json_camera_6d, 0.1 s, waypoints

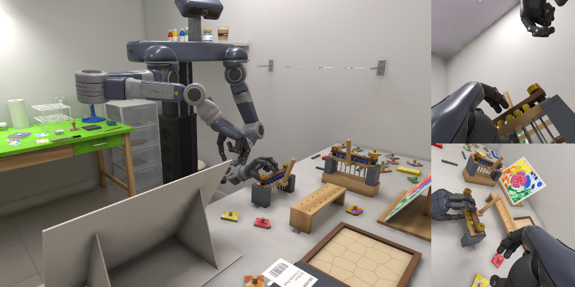R 54 46 911, 1 95 30, 99 2 -10, 36, tips 15 21 124, 24 72 125, 6 72 125, -10 40 66, -21 39 60. L 213 121 1051, 64 38 -67, -12 90 41, 44, tips 15 -17 124, 24 -76 125, 6 -76 125, -10 -42 59, -22 -41 52. Base. Camera 509, -1 -96 -29
{"right": {"position": [0.054, 0.046, 0.911], "rotation": [0.100, -0.298, 0.949, 0.995, 0.021, -0.098], "gripper": 0.036, "thumb": [0.015, 0.021, 0.124], "index": [0.024, 0.072, 0.125], "middle": [0.006, 0.072, 0.125], "ring": [-0.010, 0.040, 0.066], "little": [-0.021, 0.039, 0.060]}, "left": {"position": [0.213, 0.121, 1.051], "rotation": [-0.760, 0.186, -0.623, -0.116, 0.904, 0.411], "gripper": 0.044, "thumb": [0.015, -0.017, 0.124], "index": [0.024, -0.076, 0.125], "middle": [0.006, -0.076, 0.125], "ring": [-0.010, -0.042, 0.059], "little": [-0.022, -0.041, 0.052]}, "base": [0.000, 0.000, 0.000]}

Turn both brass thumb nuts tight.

{"right": {"position": [0.055, 0.046, 0.911], "rotation": [0.100, -0.298, 0.949, 0.995, 0.021, -0.098], "gripper": 0.036, "thumb": [0.015, 0.021, 0.124], "index": [0.024, 0.071, 0.125], "middle": [0.006, 0.073, 0.125], "ring": [-0.010, 0.040, 0.066], "little": [-0.021, 0.039, 0.059]}, "left": {"position": [0.213, 0.121, 1.050], "rotation": [-0.760, 0.184, -0.623, -0.125, 0.900, 0.419], "gripper": 0.046, "thumb": [0.015, -0.017, 0.125], "index": [0.024, -0.077, 0.125], "middle": [0.006, -0.076, 0.125], "ring": [-0.010, -0.040, 0.064], "little": [-0.021, -0.039, 0.056]}, "base": [0.000, 0.000, -0.001]}
